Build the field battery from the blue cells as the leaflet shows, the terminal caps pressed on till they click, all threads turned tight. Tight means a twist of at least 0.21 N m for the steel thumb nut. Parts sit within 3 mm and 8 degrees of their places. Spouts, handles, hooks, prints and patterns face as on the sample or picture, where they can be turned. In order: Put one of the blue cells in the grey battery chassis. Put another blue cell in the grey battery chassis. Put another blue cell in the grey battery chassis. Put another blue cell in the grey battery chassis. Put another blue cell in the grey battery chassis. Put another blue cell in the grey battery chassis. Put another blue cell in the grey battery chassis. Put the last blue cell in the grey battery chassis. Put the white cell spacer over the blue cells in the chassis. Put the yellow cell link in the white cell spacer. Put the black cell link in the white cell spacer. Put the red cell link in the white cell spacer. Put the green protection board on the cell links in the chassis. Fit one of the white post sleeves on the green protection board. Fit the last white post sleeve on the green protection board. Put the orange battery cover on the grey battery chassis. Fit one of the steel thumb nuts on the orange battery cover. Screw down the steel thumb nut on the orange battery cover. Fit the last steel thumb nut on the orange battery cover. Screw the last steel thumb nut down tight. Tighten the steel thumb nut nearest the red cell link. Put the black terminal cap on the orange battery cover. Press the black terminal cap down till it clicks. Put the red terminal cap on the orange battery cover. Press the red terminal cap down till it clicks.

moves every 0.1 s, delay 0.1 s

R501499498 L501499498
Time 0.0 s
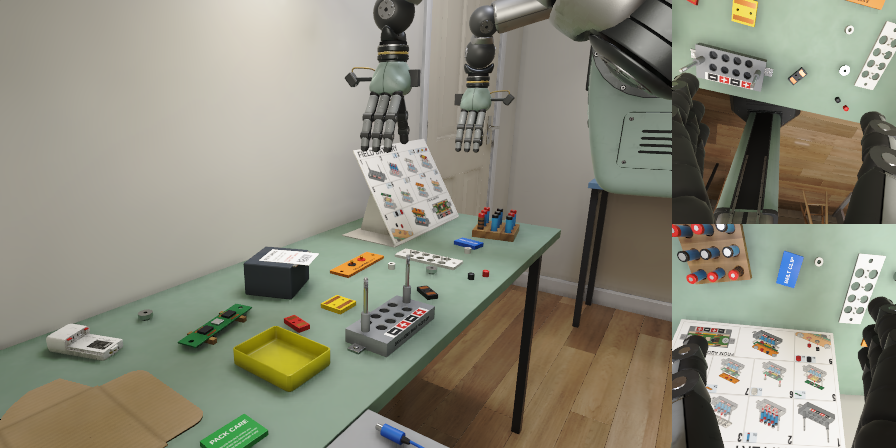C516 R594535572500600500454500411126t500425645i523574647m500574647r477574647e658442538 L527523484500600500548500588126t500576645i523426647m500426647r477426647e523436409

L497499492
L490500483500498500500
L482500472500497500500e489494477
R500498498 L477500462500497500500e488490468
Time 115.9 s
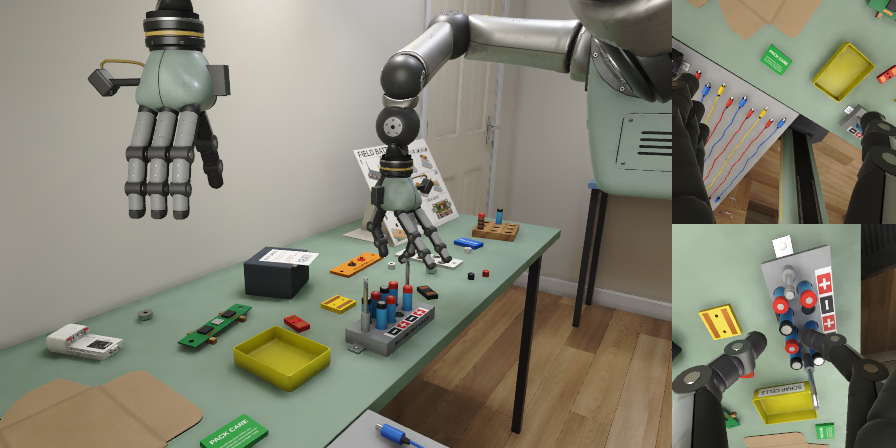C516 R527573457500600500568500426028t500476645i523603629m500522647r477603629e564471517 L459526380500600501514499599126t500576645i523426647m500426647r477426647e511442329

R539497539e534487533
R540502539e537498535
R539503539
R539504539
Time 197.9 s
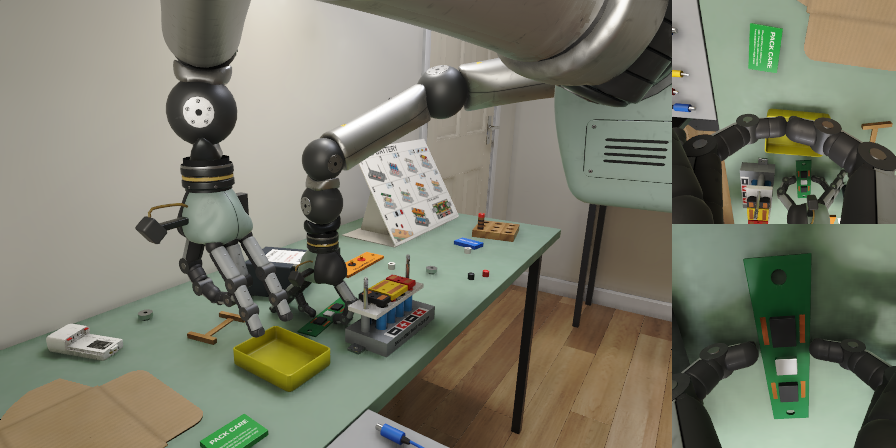C516 R494607455500600500412500547038t500471629i523602629m500527630r477602630e553501484 L463563384500600500420500561000t500510629i523409638m500496630r477409638e487473318

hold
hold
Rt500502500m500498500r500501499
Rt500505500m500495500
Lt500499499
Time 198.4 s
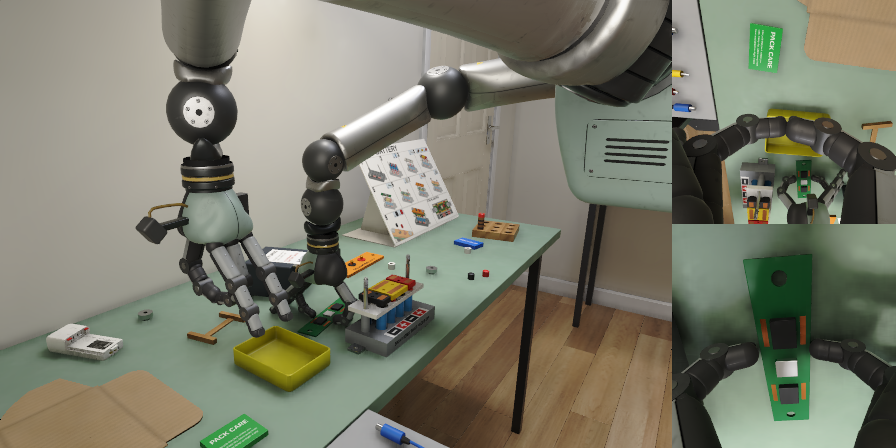C516 R494608455500600500412500547037t500472629i523602629m500526630r477601630e553501484 L463563384500600500420500561000t500510629i523409638m500496631r477409638e487473318

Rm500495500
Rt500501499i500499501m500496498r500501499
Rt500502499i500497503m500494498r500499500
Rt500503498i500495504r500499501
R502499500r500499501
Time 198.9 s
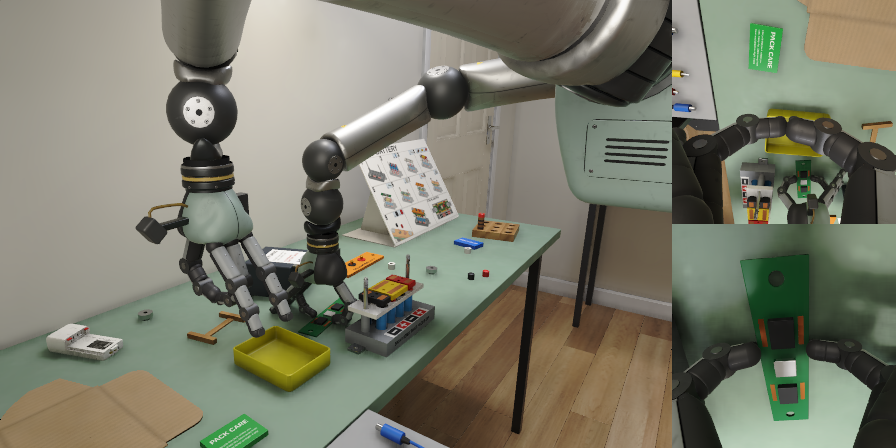C516 R494608455500600500412500547034t500473629i523601630m500524630r477599632e553501484 L463563384500600500420500561000t500510629i523409638m500496630r477409638e487473318

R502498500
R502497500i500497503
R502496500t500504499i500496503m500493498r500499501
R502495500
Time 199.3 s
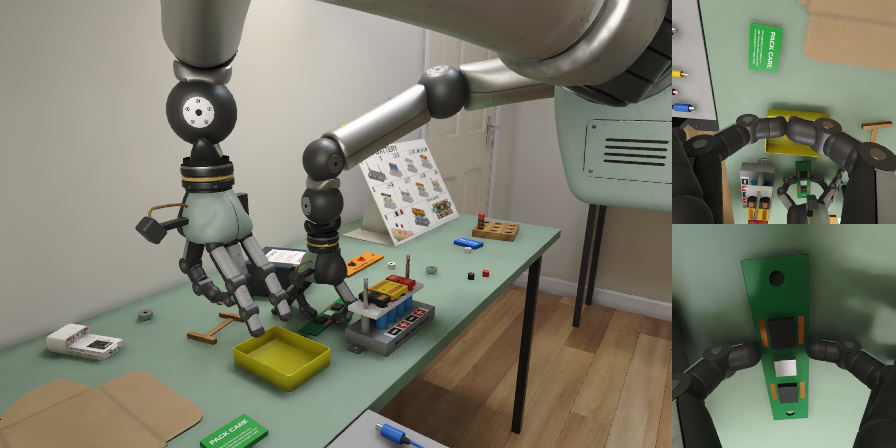C516 R494607455500600500412500547033t500473629i523598633m500524630r477599632e553501485 L463563384500600500420500561000t500510629i523409638m500496630r477409638e487473318

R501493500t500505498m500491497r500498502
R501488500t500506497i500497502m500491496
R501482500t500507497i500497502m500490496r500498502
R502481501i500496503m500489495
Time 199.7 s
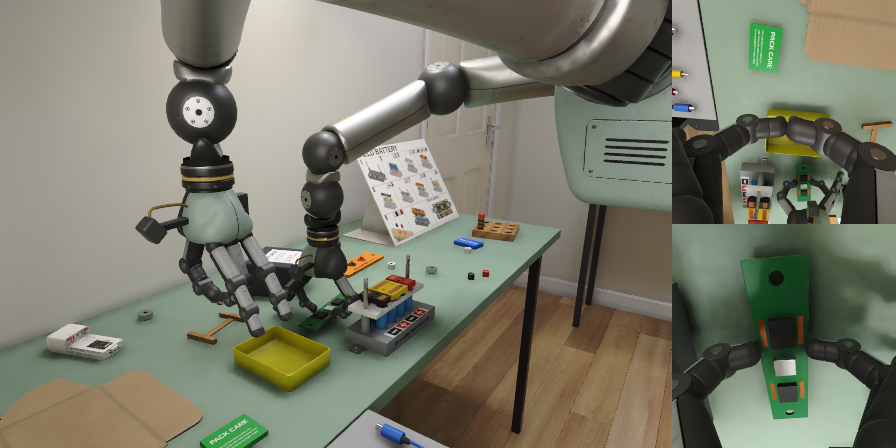C516 R494603455500600500412500547033t500473629i523594636m500524631r477597634e553499486 L463563384500600500420500561000t500510629i523409638m500496630r477409638e487473318

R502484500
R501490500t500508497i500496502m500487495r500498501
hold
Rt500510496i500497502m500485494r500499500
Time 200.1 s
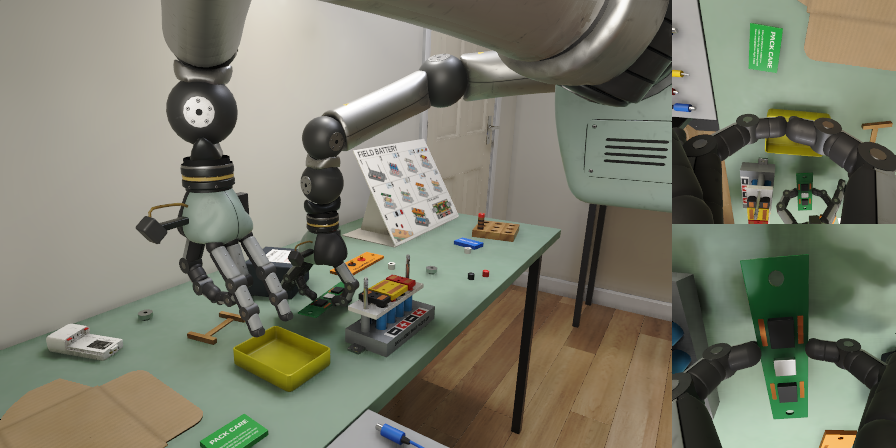C516 R494598455500600500412500547033t500473629i523589639m500524631r477593637e553495487 L463563384500600500420500561000t500510629i523409638m500496630r477409638e487473318

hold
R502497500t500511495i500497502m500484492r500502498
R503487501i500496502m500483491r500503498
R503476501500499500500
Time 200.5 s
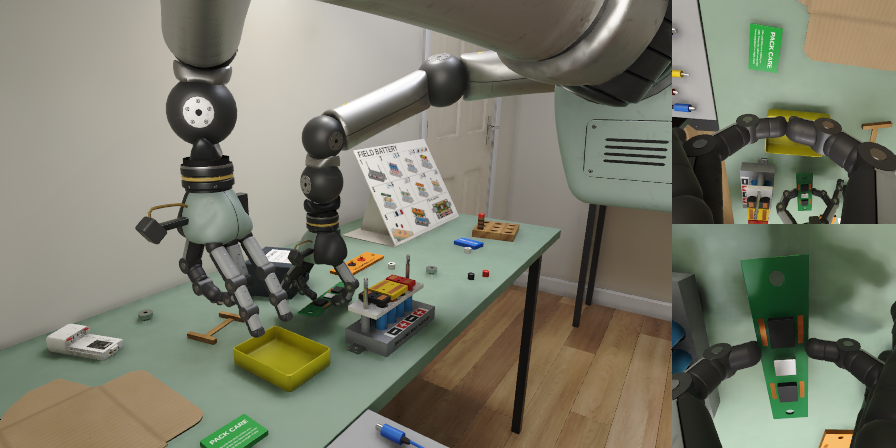C516 R494597455500600500412500547033t500473629i523587641m500524631r477589640e553495487 L463563384500600500420500561000t500510629i523409638m500496630r477409638e487473318

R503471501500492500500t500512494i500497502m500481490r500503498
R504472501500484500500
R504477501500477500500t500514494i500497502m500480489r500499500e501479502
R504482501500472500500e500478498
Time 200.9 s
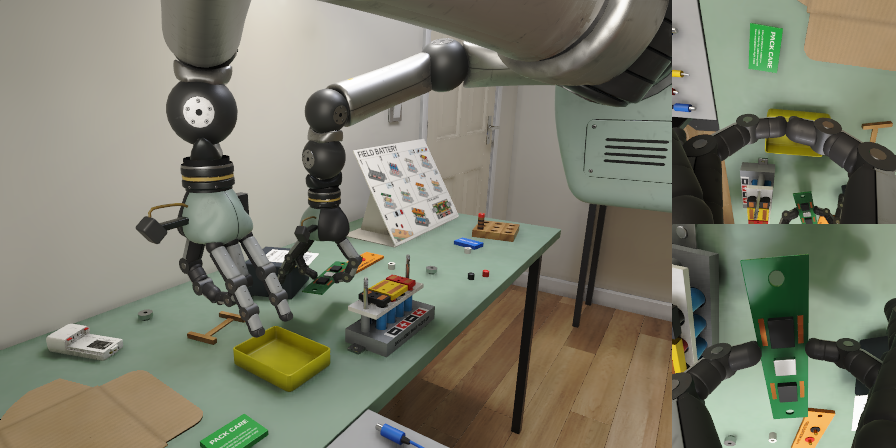C516 R495587455500600500407500536033t500473629i523584642m500524631r477591639e554488490 L463563384500600500420500561000t500510629i523409638m500496630r477409638e487473318

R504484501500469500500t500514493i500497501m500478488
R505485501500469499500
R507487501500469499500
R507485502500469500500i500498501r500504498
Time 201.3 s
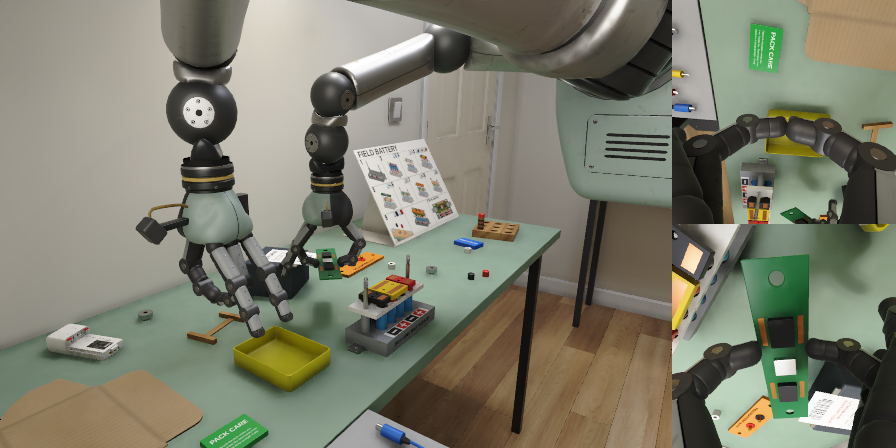C516 R497579456500600500401500485033t500474630i523580644m500524631r477585642e555479491 L463563384500600500420500561000t500510629i523409638m500496630r477409638e486473318

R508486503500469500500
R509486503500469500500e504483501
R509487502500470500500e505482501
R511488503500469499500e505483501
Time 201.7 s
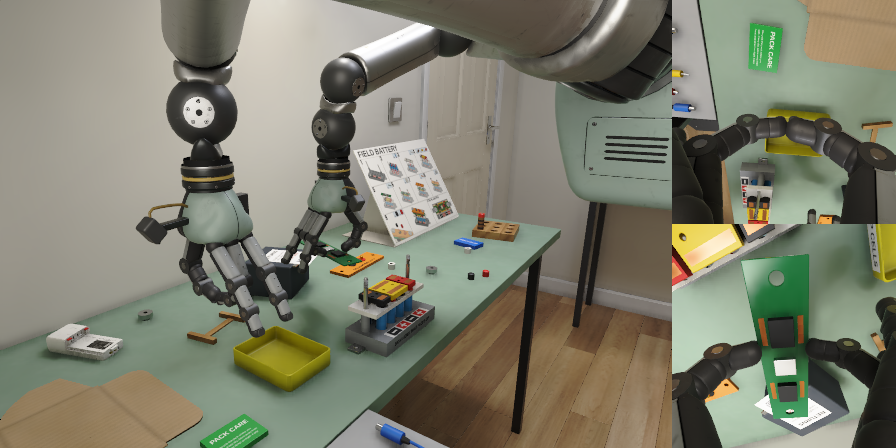C516 R500573457500600500419500441033t500474630i523578645m500524631r477588640e557471493 L463564384500600500420500561000t500510629i523409638m500496630r477409638e486473318

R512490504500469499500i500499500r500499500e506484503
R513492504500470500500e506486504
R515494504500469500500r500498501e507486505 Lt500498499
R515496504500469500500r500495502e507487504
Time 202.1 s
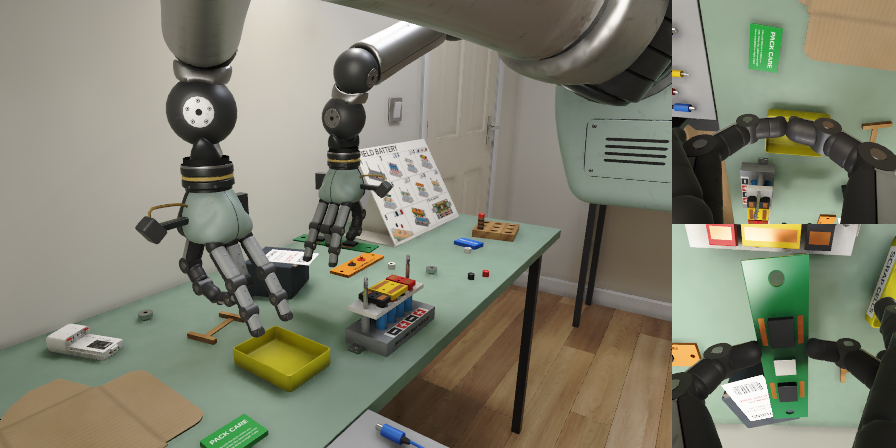C516 R505569458500600500454500411033t500474630i523577645m500524631r477587641e560464495 L463563384500600500420500561000t500510629i523409638m500496630r477409638e487473318

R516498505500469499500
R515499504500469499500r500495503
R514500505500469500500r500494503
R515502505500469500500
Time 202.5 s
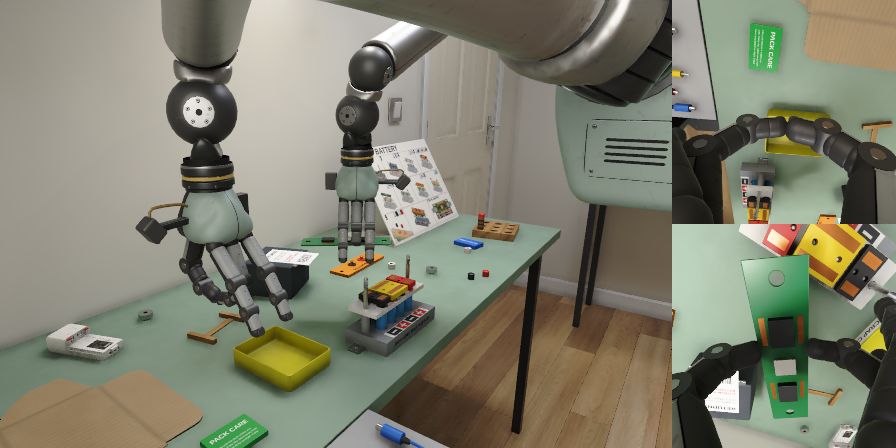C516 R511569460500600500501500400033t500474630i523577645m500524631r477582643e564458497 L463563384500600500420500561000t500510629i523409638m500496630r477409638e487473318

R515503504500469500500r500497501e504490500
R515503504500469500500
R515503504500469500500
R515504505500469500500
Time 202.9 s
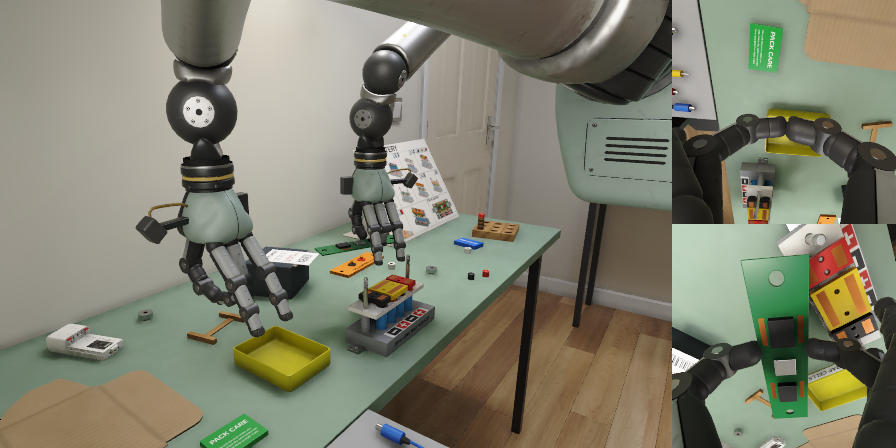C516 R516570462500600500541500409033t500474630i523577645m500524631r477578645e566454498 L463563384500600500420500561000t500510629i523409638m500496630r477409638e487473318

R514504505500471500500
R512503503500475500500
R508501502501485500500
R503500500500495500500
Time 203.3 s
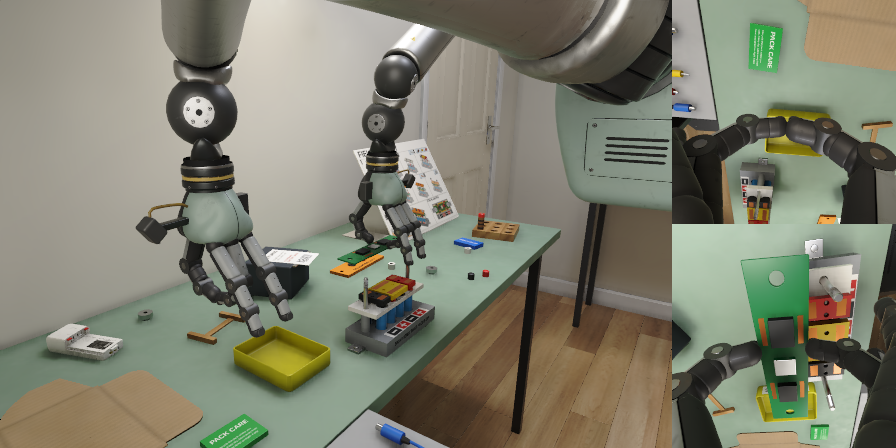C516 R522572463500600500578500437033t500474630i523577645m500524631r477578645e568452499 L463563384500600500420500561000t500510629i523409638m500496630r477409638e487473318

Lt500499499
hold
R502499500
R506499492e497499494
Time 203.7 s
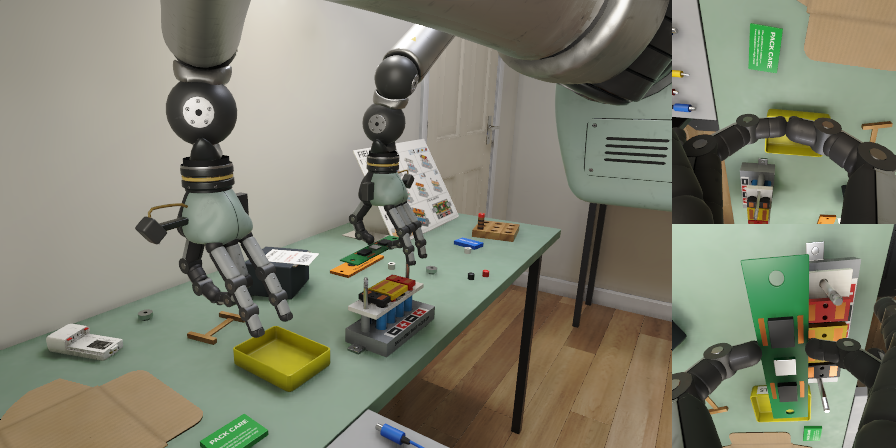C516 R522572463500600500579500439033t500474630i523577645m500524631r477578645e568451499 L463563384500600500420500561000t500510628i523409638m500496630r477409638e487473318

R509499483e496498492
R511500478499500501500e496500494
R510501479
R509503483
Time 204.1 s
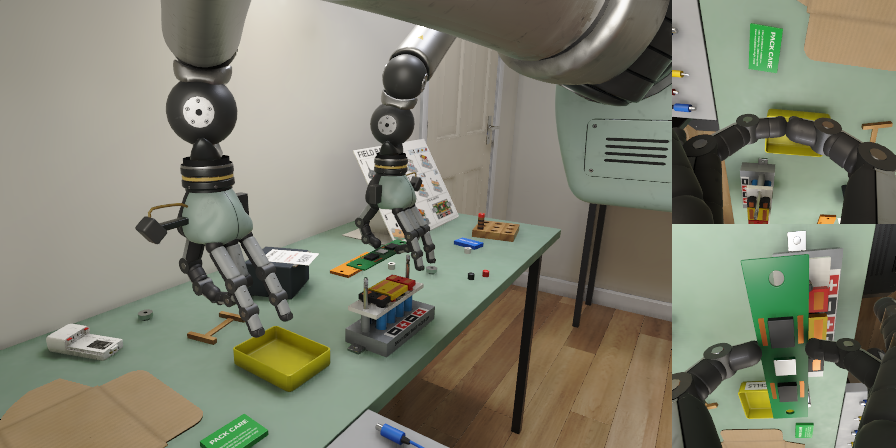C516 R526573456499600499579500438033t500474630i523577645m500524631r477578645e567451497 L463563384500600500420500561000t500510628i523409638m500496630r477409638e487473318

R507504488
R505503494499500501500
hold
hold
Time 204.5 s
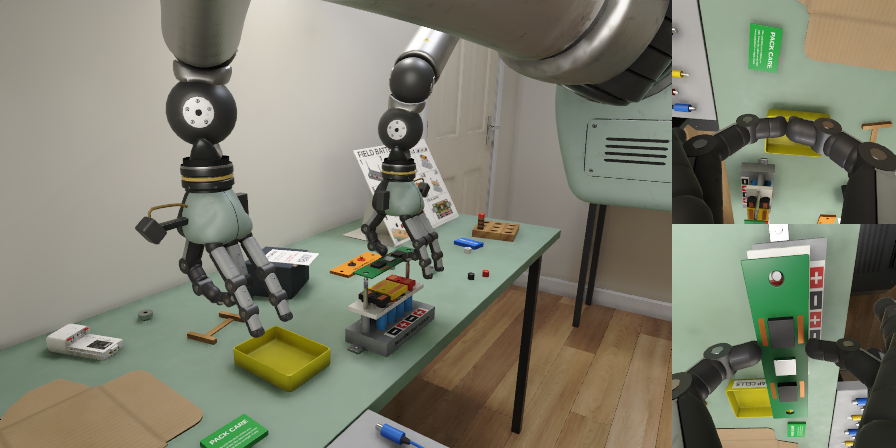C516 R528574451499600498579500438033t500474630i523577645m500524631r477578645e565452496 L463563384500600500420500561000t500510628i523409638m500496630r477409638e487473318

R501499500
hold
hold
Lm500503498
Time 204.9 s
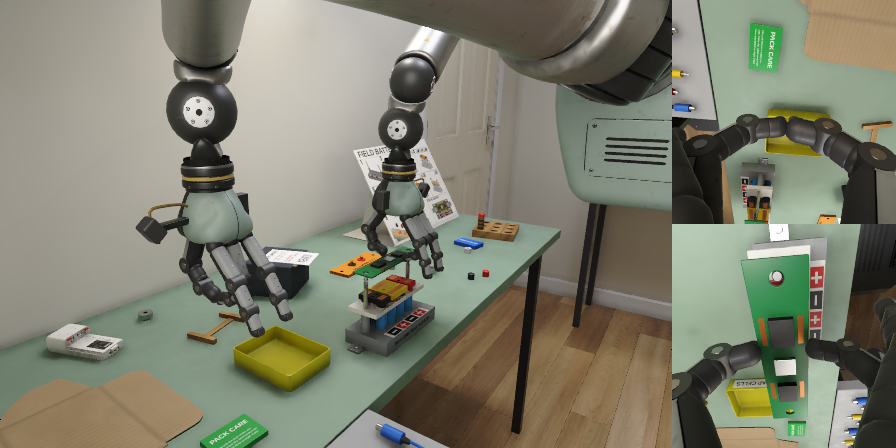C516 R528574451499600498579500438033t500474630i523577645m500524631r477578645e566452496 L463563384500600500420500561000t500510628i523409638m500496630r477409638e487473318

R501500500
hold
R501499500
hold
Lm500502499
R502500500
R502503500
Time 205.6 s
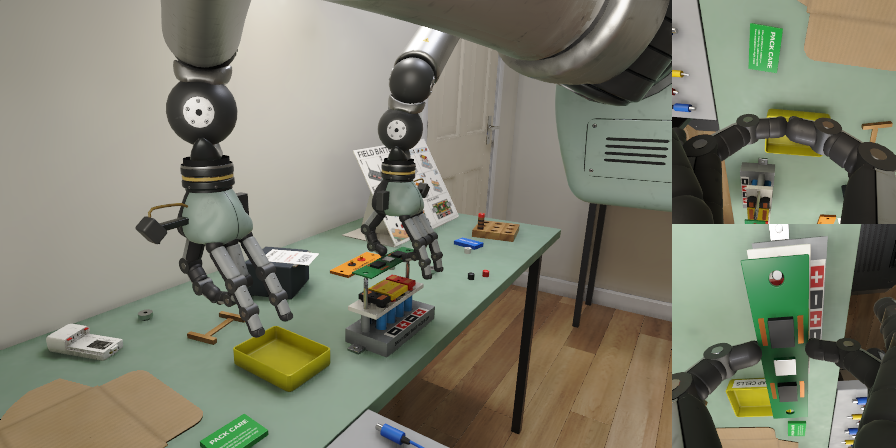C516 R527574451499600498579500438033t500474630i523577645m500524631r477578645e565452496 L463563384500600500420500561000t500510628i523409638m500496630r477409638e487473318

R502504500
R501504500
R501504500
R502505500
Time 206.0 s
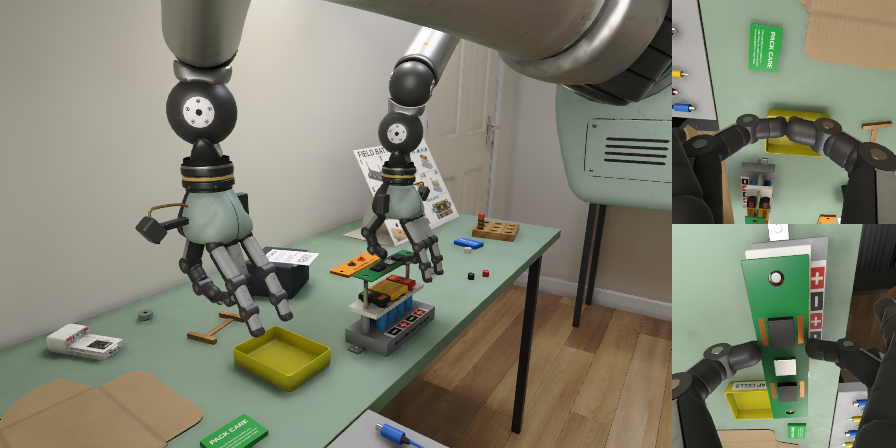C516 R528576451499600498579500438033t500474630i523577645m500524631r477578645e565453496 L463563384500600500420500561000t500510628i523409638m500496630r477409638e487473318

R502505500
R501504500500499500500
R501504500
R502505500
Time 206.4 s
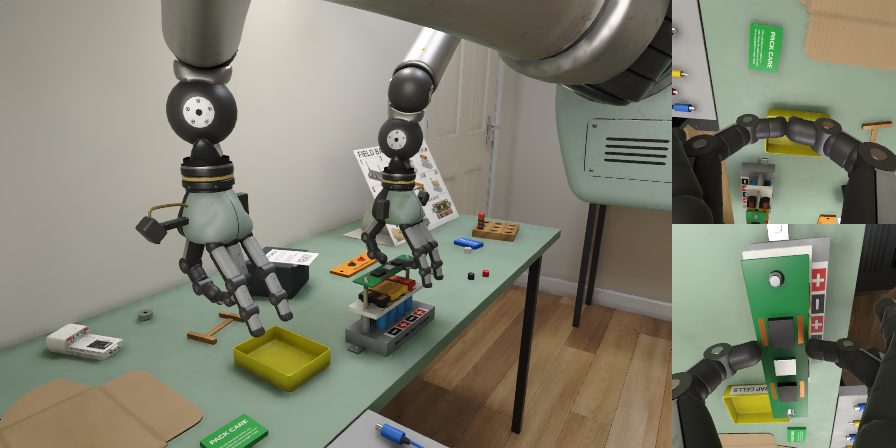C516 R528578451499600498579500439033t500474630i523577645m500524631r477578645e564455496 L463563384500600500420500561000t500510628i523409638m500496630r477409638e487473318

R502505500
R502504500
R502504500
R501504500
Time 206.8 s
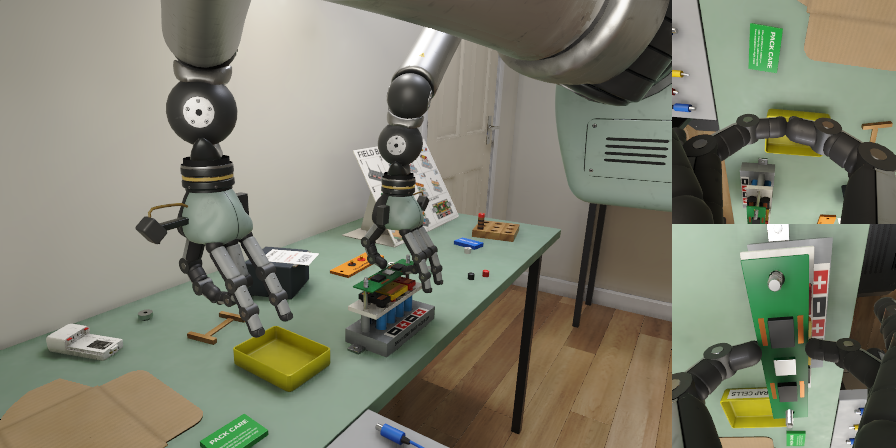C516 R528580451499600498579500439033t500474630i523577645m500524631r477578645e563457496 L463563384500600500420500561000t500510628i523409638m500496630r477409638e487473318

R501504500
R501504500
R501505500
R502505500
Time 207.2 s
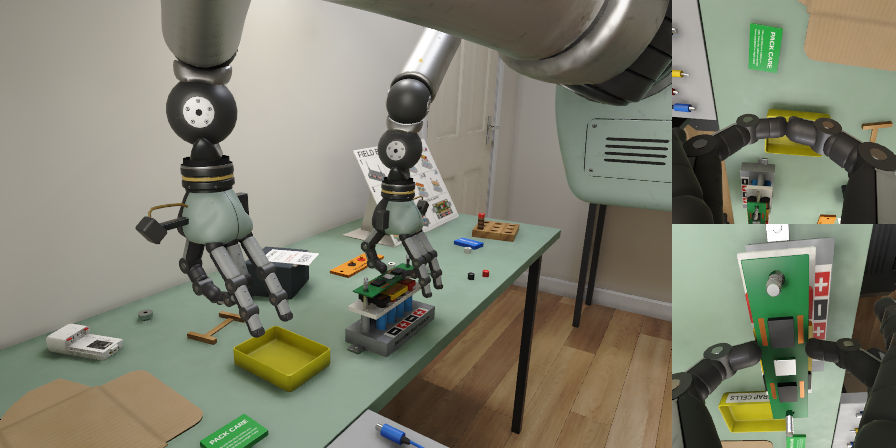C516 R528583451499600498579500439033t500474630i523577645m500524631r477579645e562459495 L463563384500600500420500561000t500510628i523409638m500496630r477409638e487473318

R502504500
R502504500
R502504500
R502505500
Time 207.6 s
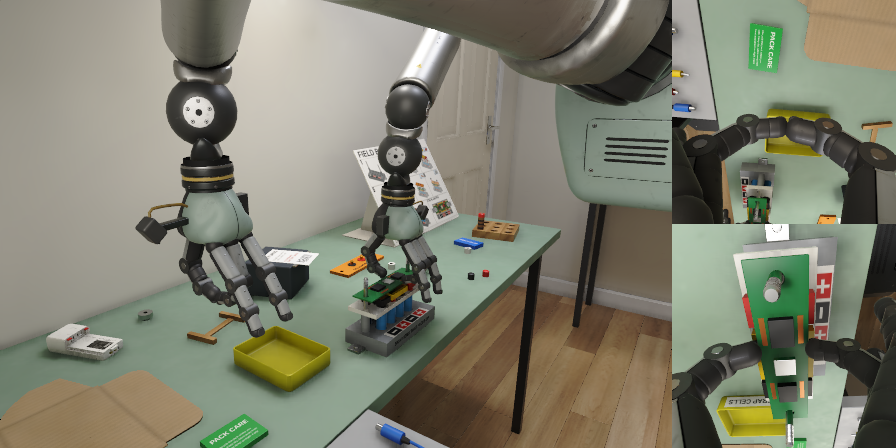C516 R528585451499600498579500439033t500474630i523577645m500524631r477579645e561461495 L463563384500600500420500561000t500510628i523409638m500496630r477409638e487473318

hold
R501499500
hold
hold
hold
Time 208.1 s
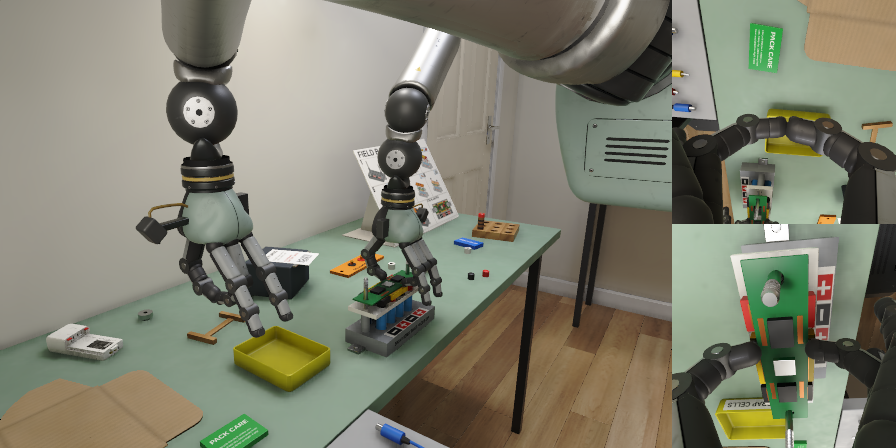C516 R528586451499600498579500439033t500473630i523577645m500524631r477579645e561461495 L463563384500600500420500561000t500510628i523409638m500496630r477409638e487473318

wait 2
Rt500513493m500481490r500499500
Rt500506497m500491496
Rt500499500m500499500r500501500
Rm500501500r500501500
Rt500499500
Rt500498500m500502500
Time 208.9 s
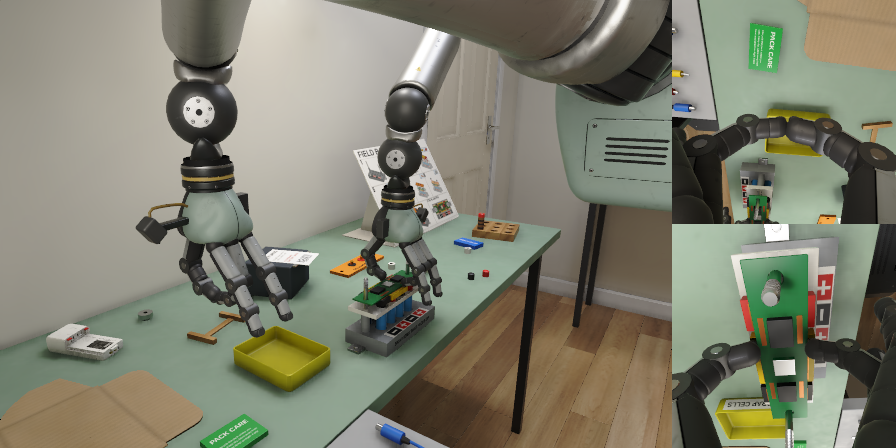C516 R528586451499600498579500439034t500473630i523577645m500524631r477579645e561461495 L463563384500600500420500561000t500510628i523409638m500496630r477409638e487473318

R502500501t500497500i500510495m500504500r500509495
Rt500494500i500514493m500507500r500514492
Ri500518490r500516490
Ri500516489r500513491
R501498500i500512491r500511492
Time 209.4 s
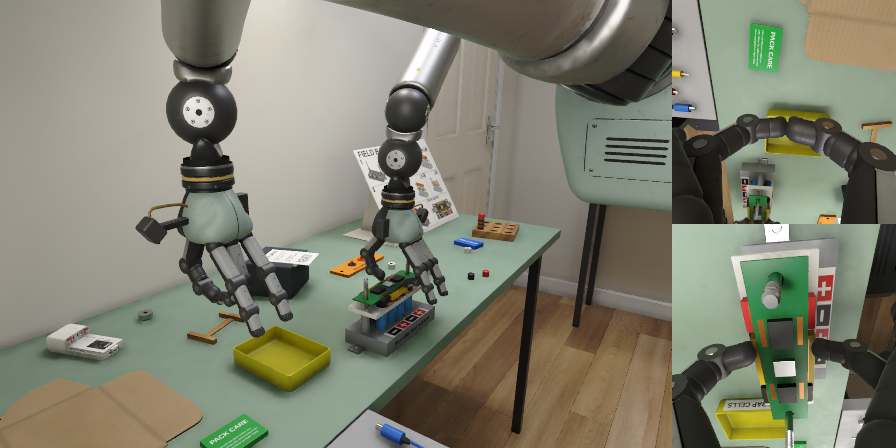C516 R528586451499600498579500439044t500469630i523590639m500530631r477590638e561461495 L463563384500600500420500561000t500510628i523409638m500496630r477409638e487473318

R501492500
R502483500r500505496
R502476500i500502498r500502498
R501473500
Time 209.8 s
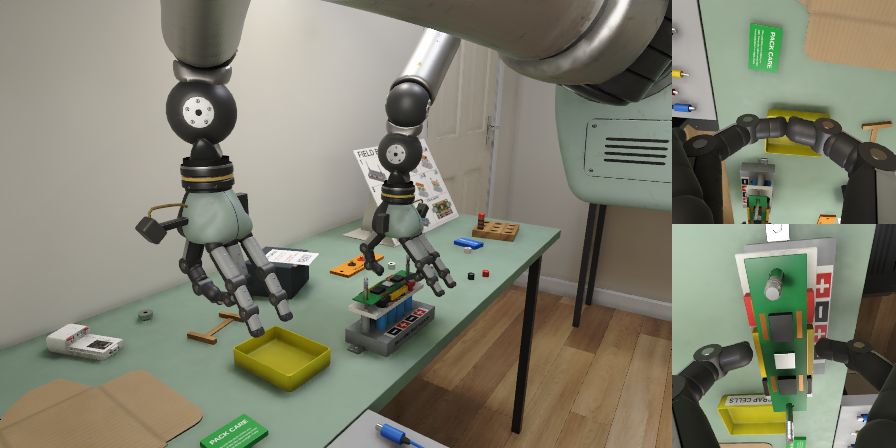C516 R528583451499600498579500439047t500467630i523601630m500531631r477601631e562459496 L463563384500600500420500561000t500510628i523409638m500496630r477409638e487473318

R501480500r500501499
R501491500
hold
Rt500500499
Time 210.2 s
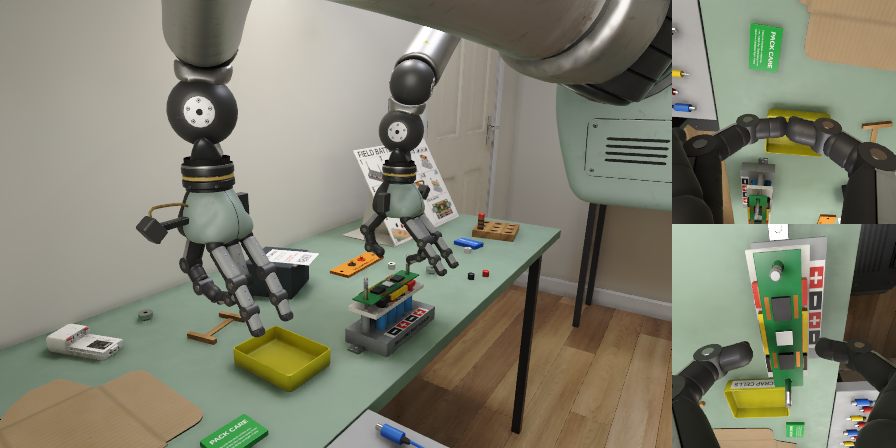C516 R528575451499600498579500439047t500467630i523602629m500531631r477602629e565454496 L463563384500600500420500561000t500510628i523409638m500496630r477409638e487473318

hold
Rt500498503m500503503 Lm500501499
Rt500487512m500513511
Rt500474517m500529516
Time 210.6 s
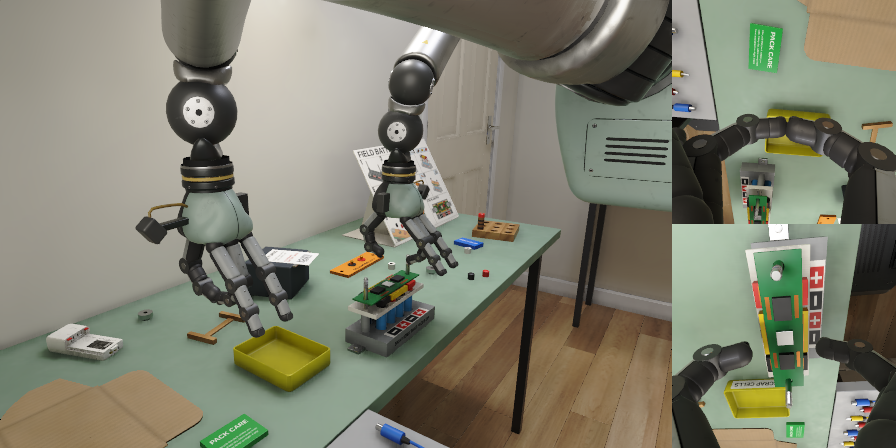C516 R528575451499600498579500439048t500466629i523602629m500532631r477602629e565454496 L463563384500600500420500561000t500510628i523409638m500496630r477409638e487473318

Rt500462513m500537513 Lm500502499
Rt500471506m500525506
Rt500483501m500516500
Rt500491498
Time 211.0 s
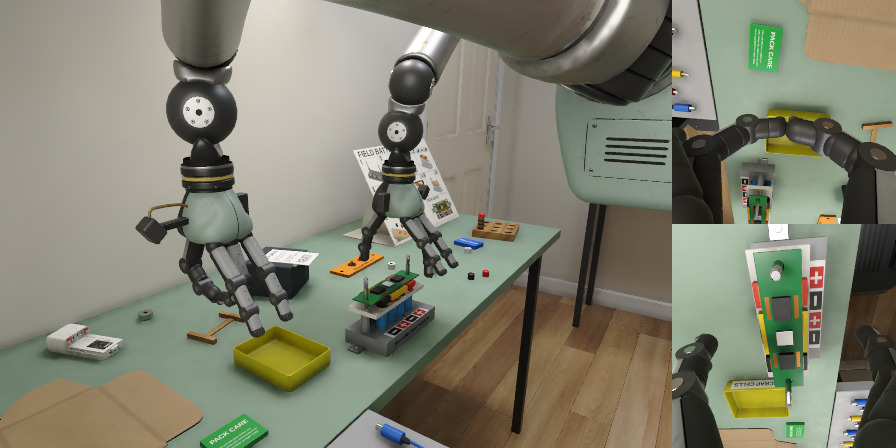C516 R528575451499600498579500439122t500430646i523602629m500569647r477602629e565454496 L463563384500600500420500561000t500510628i523409638m500495630r477409638e487473318

hold
Rt500499499m500499500
R502492502t500504500m500495500
R502482506t500508500m500492500
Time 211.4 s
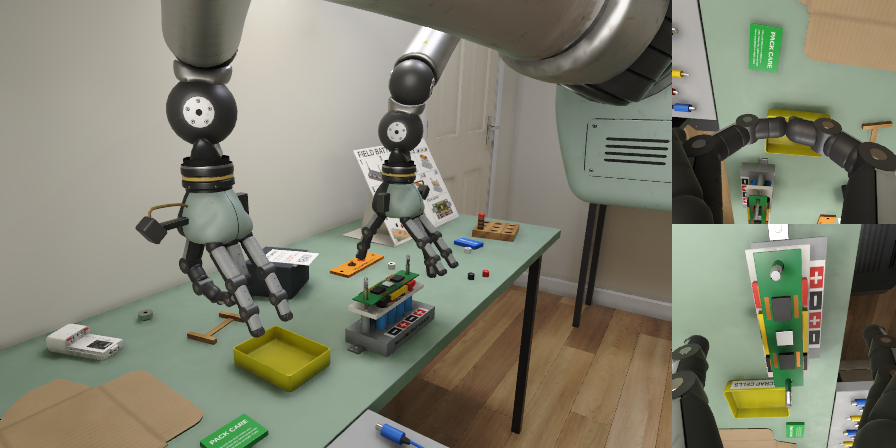C516 R528575451499600498579500439126t500426645i523602629m500573647r477602629e565454496 L463563384500600500420500561000t500510628i523409638m500495630r477409638e487473318

R503479518500501500500t500510500m500490500
R505482533500502500500t500511500m500489500e520485516
R506492544501503500500t500509500m500489500
R505502549501503499500t500507500m500489500
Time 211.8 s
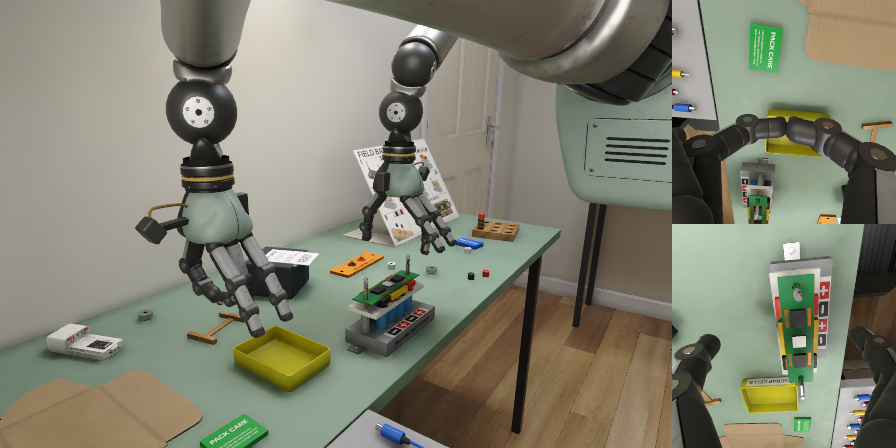C516 R529567462499600499578500438106t500437645i523603629m500561647r477602629e572448501 L463563384500600500420500561000t500510628i523409638m500495630r477409638e487473318

R505509549500504499500t500506500m500489500e518514529
R505511548500504500500t500506499m500489500e520527536
R506512548501503500500t500506499m500489500e521530535
R506513548501504500500t500507499m500489500e520527529 Lm500503499
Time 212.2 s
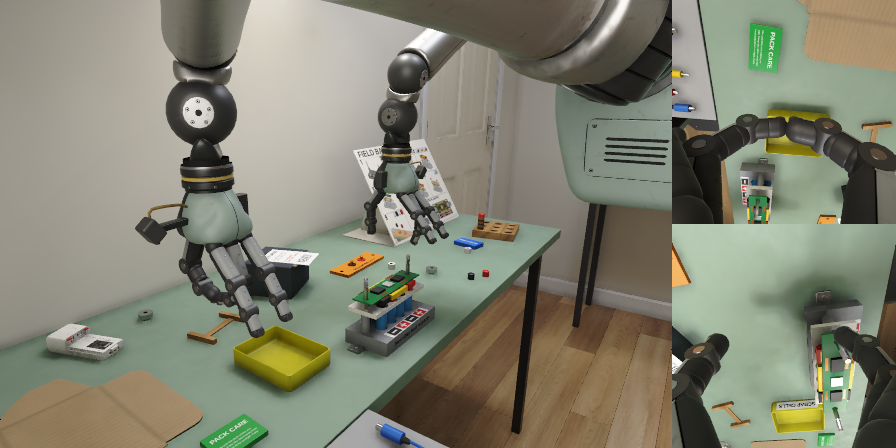C516 R530571483499600499575500433086t500444645i523603629m500548647r477602629e581453514 L463563384500600500420500561000t500510628i523409638m500495630r477409638e487473318

R507513548501504500500t500508500m500488500e519519522
R506513548501504500500t500509500m500488500e517522519
R505515546501503500500t500509500m500488500e515524517
R506518545500503500500t500509500m500488500e515526516
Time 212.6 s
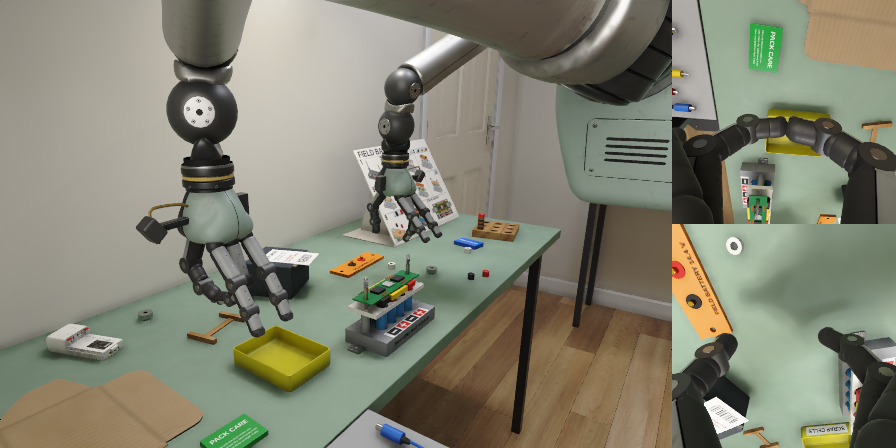C516 R533578504500600500571500429065t500452645i523603629m500535647r477602629e590463526 L463563384500600500420500561000t500510628i523409638m500496630r477409638e487473318

R505523541501503500500t500509500m500489500e510527512
R505530535501503500500t500509500m500494500e502525506
R503529523t500510500m500496500e500523504
R501524511t500511500e499525503
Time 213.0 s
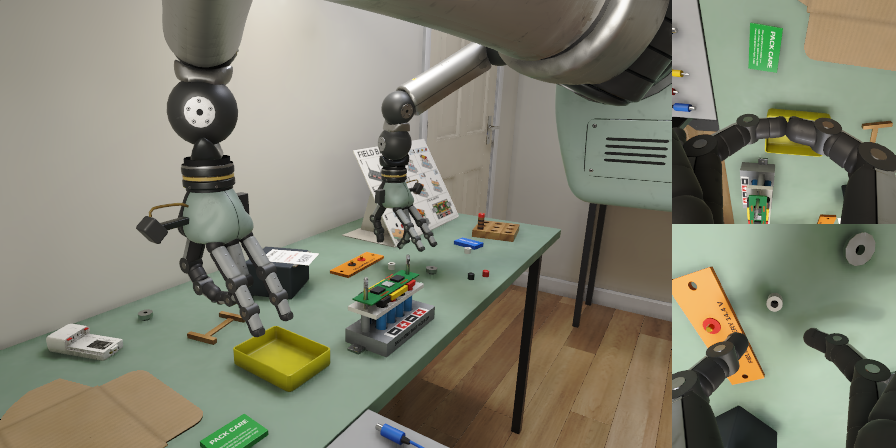C516 R535589521500600500568500426045t500461645i523603629m500524647r477602629e595474531 L463563384500600500420500561000t500510628i523409638m500496630r477409638e487474318

R502516504t500512500e500518502
R502506501t500502499m500496499
Rt500506498i500497503m500488496r500497503
R501498500500501500500t500502500i500501500m500500499r500501500 Lm500502499
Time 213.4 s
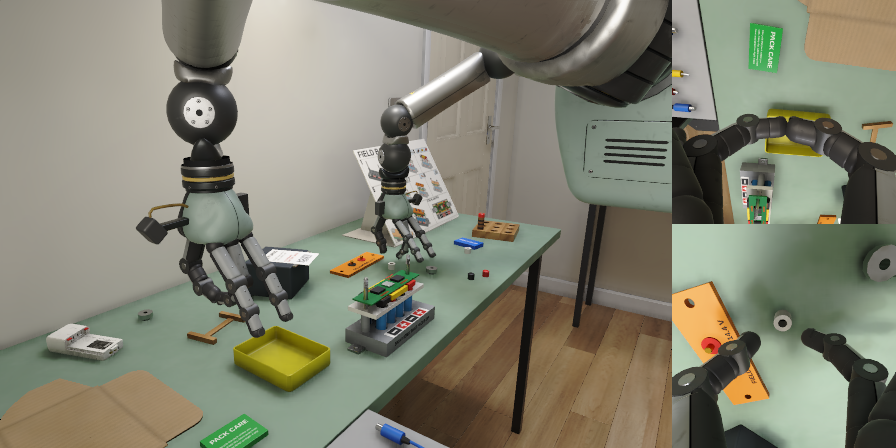C516 R535595523500600500568500426033t500471645i523602629m500521647r477602629e596481532 L463563384500600500420500561000t500510628i523409638m500496630r477409638e487474318

Rt500504501m500503501
Rt500503501i500501499r500501499
R501504500t500502500m500498500
R501510501m500502500
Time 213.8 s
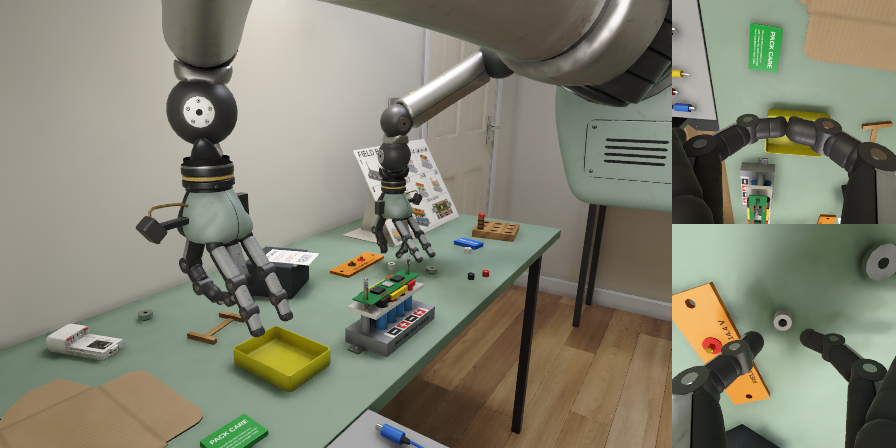C516 R535595523500600500567500426030t500474645i523602630m500521647r477601630e596481532 L463563384500600500420500561000t500510628i523409638m500496630r477409638e487474318

R502514501t500502500m500501500
R502515501r500502498
R501511501
R501507500
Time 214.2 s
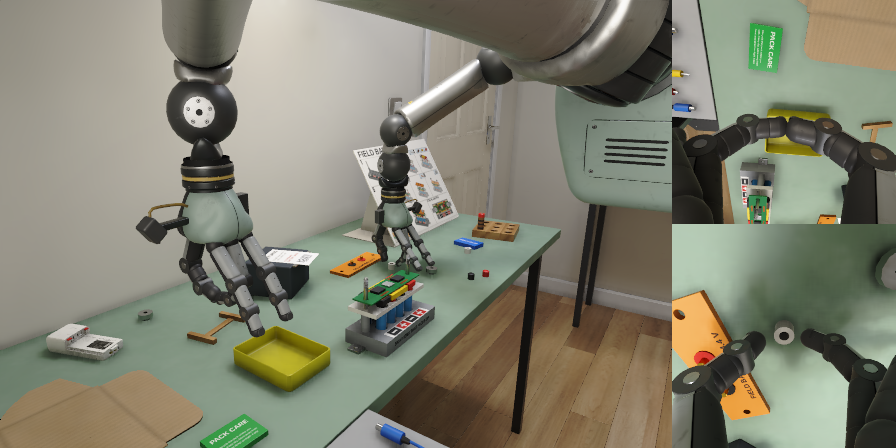C516 R535601523500600500567500426029t500476645i523601630m500522646r477601631e595485532 L463563384500600500420500561000t500510628i523409638m500496630r477409638e487474318

R502504499
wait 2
Rt500501500r500502498
Rt500505500m500496500
Rm500495500
